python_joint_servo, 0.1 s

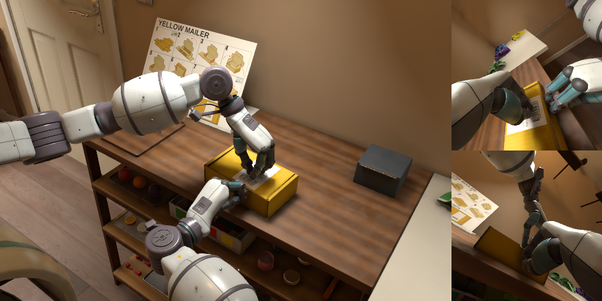R joints 68 36 -80 114 -48 -83 94, 731 -57 880, 84 -11 -53, 53 -7 85, 0, tips 21 49 153, 30 64 154, 6 63 154. L joints 87 20 -54 79 78 -75 -40, 802 -62 923, 6 0 -100, -9 100 -1, 0, tips 20 -52 152, 30 -63 154, 6 -62 153. Torso joints 447. Base. Camera 56 -507 1624, 66 47 -59, 59 -81 1
right.servo_j([1.187, 0.626, -1.399, 1.981, -0.843, -1.454, 1.632])
right.gripper.move(0.000)
right.move_thumb(0.021, 0.049, 0.153)
right.move_index(0.030, 0.064, 0.154)
right.move_middle(0.006, 0.063, 0.154)
left.servo_j([1.516, 0.341, -0.947, 1.385, 1.358, -1.308, -0.694])
left.gripper.move(0.000)
left.move_thumb(0.020, -0.052, 0.152)
left.move_index(0.030, -0.063, 0.154)
left.move_middle(0.006, -0.062, 0.153)
torso.move(0.447)
base.move(0.000, 0.000, 0.000)

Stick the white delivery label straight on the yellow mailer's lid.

right.servo_j([1.188, 0.624, -1.398, 1.977, -0.841, -1.453, 1.632])
right.move_thumb(0.021, 0.052, 0.152)
right.move_index(0.030, 0.062, 0.154)
left.servo_j([1.493, 0.364, -0.949, 1.444, 1.341, -1.299, -0.670])
left.move_thumb(0.023, -0.063, 0.148)
left.move_index(0.030, -0.055, 0.151)
left.move_middle(0.006, -0.059, 0.152)
